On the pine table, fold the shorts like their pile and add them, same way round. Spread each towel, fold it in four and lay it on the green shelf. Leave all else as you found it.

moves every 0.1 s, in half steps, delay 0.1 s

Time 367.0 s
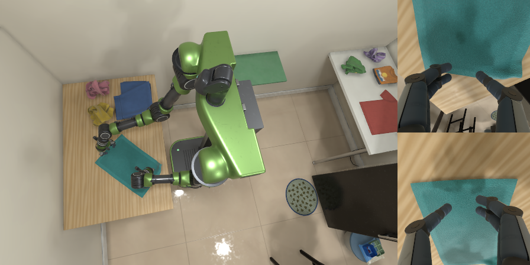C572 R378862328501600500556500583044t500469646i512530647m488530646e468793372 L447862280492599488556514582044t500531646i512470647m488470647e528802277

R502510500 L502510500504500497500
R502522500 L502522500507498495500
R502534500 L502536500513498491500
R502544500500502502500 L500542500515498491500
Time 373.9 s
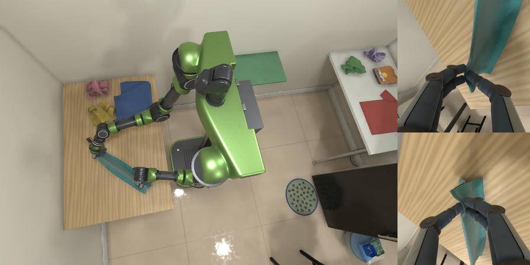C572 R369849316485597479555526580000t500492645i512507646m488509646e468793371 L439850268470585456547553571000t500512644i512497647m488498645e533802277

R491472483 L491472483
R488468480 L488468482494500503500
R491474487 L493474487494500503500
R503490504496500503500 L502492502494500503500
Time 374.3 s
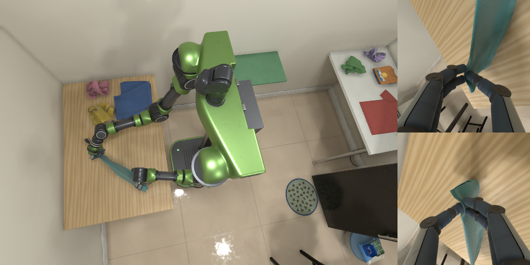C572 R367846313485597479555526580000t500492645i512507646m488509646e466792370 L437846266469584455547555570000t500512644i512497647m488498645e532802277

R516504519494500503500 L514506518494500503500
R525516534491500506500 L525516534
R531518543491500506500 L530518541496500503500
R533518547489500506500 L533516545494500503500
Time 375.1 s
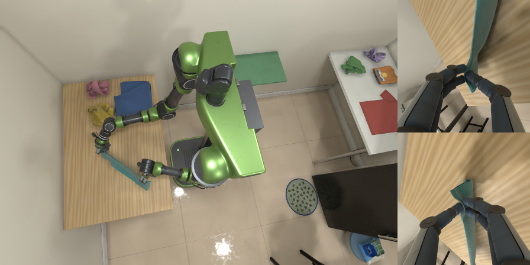C572 R374849323479593470553536577000t500492645i512507646m488509646e477797377 L444849275466580451545560566000t500512644i512497647m488498645e539802276

R531512543489500506500 L530512541494500503500
R528514539491500506500 L530514539493500505500
R528516537491500506500 L528516537493500505500
R525516534491500506500 L527518534491500506500
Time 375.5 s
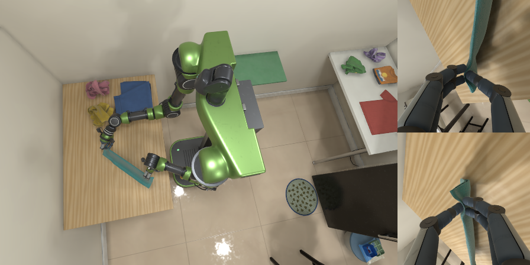C572 R378851329476591466551542575000t500492645i512507646m488509646e484799381 L448851281465578448544563564000t500512644i512497647m488498645e542801273

R522514530491500506500 L522516530493500505500
R516510521 L518512521
hold
hold
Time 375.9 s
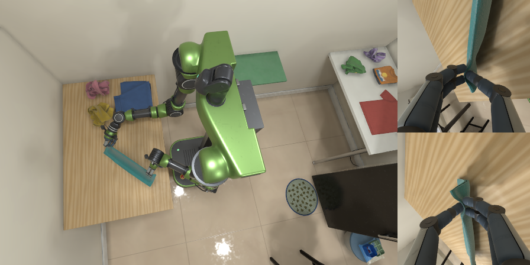C572 R381853334474588461550547573000t500492645i512507646m488509646e489801383 L451853286462575445542567562000t500512644i512497647m488498645e544801270

hold
hold
R508508509498500502500 L508506509496500503500
R514516520495500505500 L514516518494500503500
R519526527491500506500 L519526527493500505500
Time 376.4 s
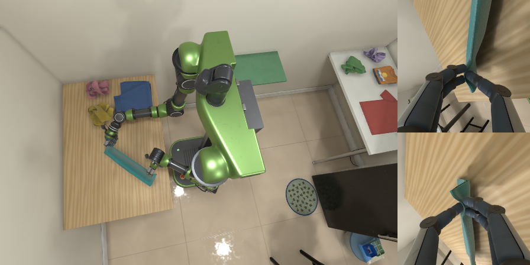C572 R382854335473588461550547573000t500492645i512507646m488509646e490801383 L452854287462574444541567561000t500512644i512497647m488498645e544801270

R522530530489500508500 L522530530493500505500
R523534532487500509500 L522534530493500505500
R522538530487500509500 L522538530493500505500
R520540531487500509500 L522540528493500505500
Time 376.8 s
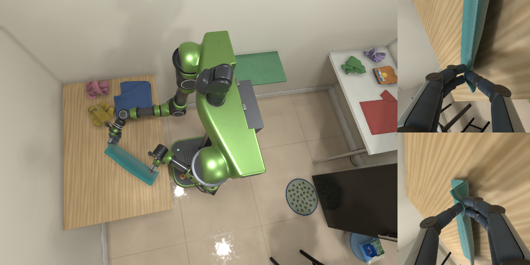C572 R385859339470584456547554570000t500492645i512507646m488508646e494801384 L455859292460570441539571558000t500512644i512497647m488498645e543800268

R522542528489502508500 L522542528493500505500
R519544527489502508500 L519544525493500505500
R519542523491500508500 L519544523493500503500
R516542521491500506500 L516542519494500503500
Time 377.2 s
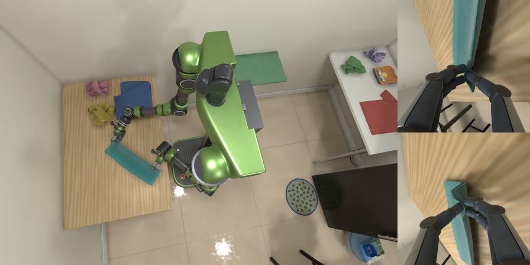C572 R388866344466580451545560566000t500492645i512507646m488508646e496802385 L458866296458567438537575555000t500512644i512497647m488498645e541801267

R514538518491500506500 L514538518494500503500
R509526513 L510526512
hold
hold
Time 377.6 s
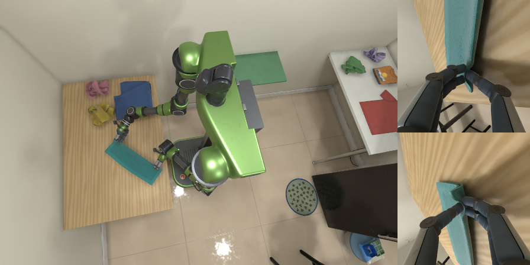C572 R390872346464577447543564563000t500492645i512507646m488508646e495802386 L460872299457564436536577553000t500512644i512497647m488498645e538801267

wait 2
L502500500
Rt500529481i500477487 Lt500471483i500525485
Rt500520488i500485492m500485492 Lt500479489i500515491m500513493
R502496500t500501497i500501498m500500498 L502498500t500496497i500497497m500495499
Rt500488500i500513500m500511500 L502496500t500508501i500484500m500483501
R502494500t500486502i500514501m500513501 L502494500t500511502i500482500m500482501
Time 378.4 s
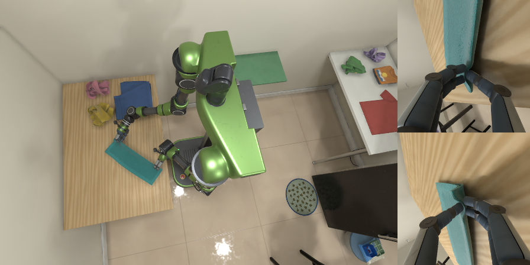C572 R390872346464577447543564563000t500491644i512508646m488509646e495801386 L460872299457564436536577553000t500512644i512495646m488496645e538801268

Rt500485502i500514501m500512501 L502494500t500512502i500484501m500484501
R502494502t500494501i500506501m500506501 L502494500t500505501i500493501m500493501
R505494505i500501500m500501500 L505494505m500498500
R511492512t500501500 L510494510i500501500m500501500
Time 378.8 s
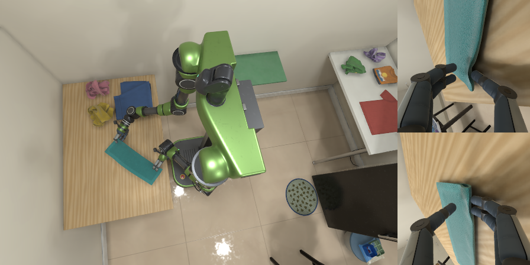C572 R390872346464577447543564563027t500477646i512521646m488521646e495802386 L460871299457564436536577553027t500523645i512479646m488479646e538801267

R514490518t500501500 L514490520
R519484523 L519484525
R519474527 L519476527
R521466526 L519466527
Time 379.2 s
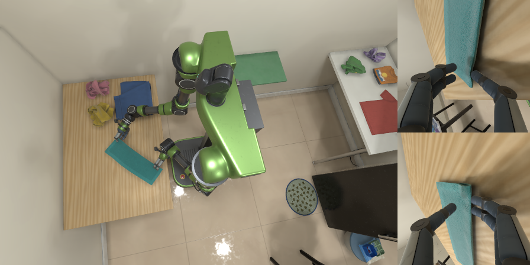C572 R391870349463576447543564563027t500478645i512521647m488521647e497802386 L462870301457564436536577553027t500523646i512479647m488479646e538801267

R519456525 L519458525
R516454521 L517452523
R514452518 L514454518
R511458512 L511458512
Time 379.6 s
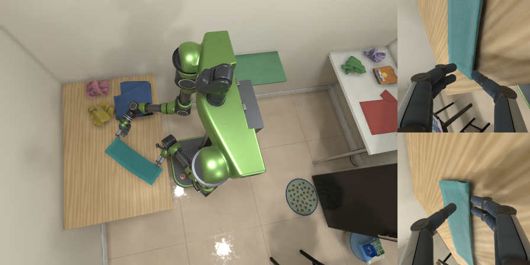C572 R394864353463576447543564563026t500478645i512521647m488521647e503802386 L464864305457564436536577553027t500523646i512479647m488479646e537801266

R507470507 L507470507
hold
R502492502
hold
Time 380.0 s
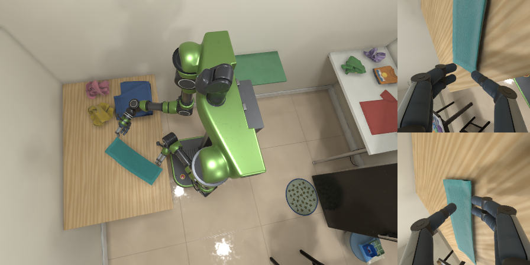C572 R395859355464577447543564563026t500478645i512521647m488521647e505802386 L466859307457564436536577553027t500523646i512479647m488479646e537801266

hold
hold
R503494493506492501500t500491500i500508500m500509500 L497494486502504500500t500507500i500493500m500493500
R504492487515484501500t500483500i500517500m500517500 L493488473506508497500
R504488481521476502500 L490482461507510495500
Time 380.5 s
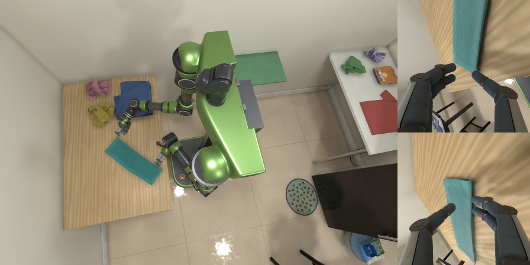C572 R395859354464577447542564565034t500473646i512525647m488525647e505802386 L465858306456564437537577553033t500526646i512476647m488476647e537801266

R506486477525472501500 L489480455507512495500t500502500
R507486472527470501500 L489480451507512495500
R509488472527470501500 L486480448507514495500
R510488469527468501500 L485478446507514495500
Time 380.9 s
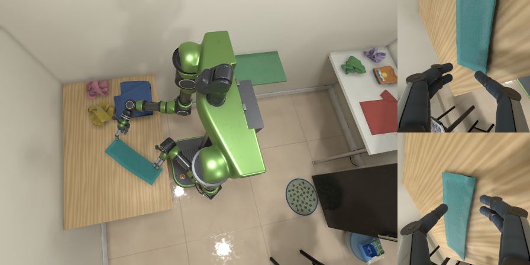C572 R396857351471584453531554578059t500461645i512538647m488537647e503802386 L463855299455568443542573554040t500529646i512472647m488472647e543800263

R510488468529468503500 L485478446507514495500
R511490463529466503500 L485480444507514495500
R513492461531464502500 L485480442509516492500
R513494461531464502500 L484482440509516492500
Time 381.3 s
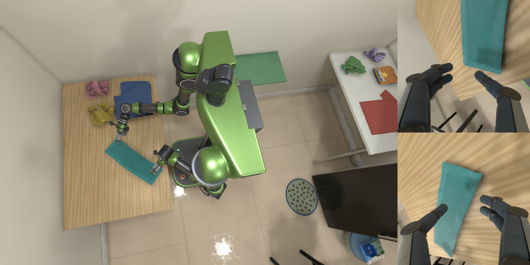C572 R398856346478590463515541590060t500461645i512538646m488538646e499802386 L460852291453573450549569553040t500529646i512472647m488472647e549799263

R514494459531462502500 L484484440509516492500
R518496456529460501500 L484486438505516495500
R523496453524458499500 L484488438504516497500
R531500447520456496500 L482488438502518498500
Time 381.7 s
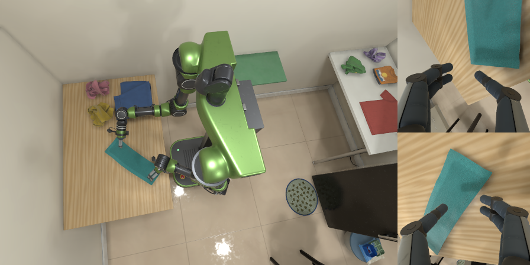C572 R400855339483595474495525597060t500461645i512538646m488538646e494801384 L457850281452577457557564551040t500529646i512472647m488472647e555798267

R536502444520454496500 L482490438500518498500
R544504441519454494500 L484490438500518498500
R548506440520454496500 L484490438500518500500
R549506440517454495500 L484490438500516500500
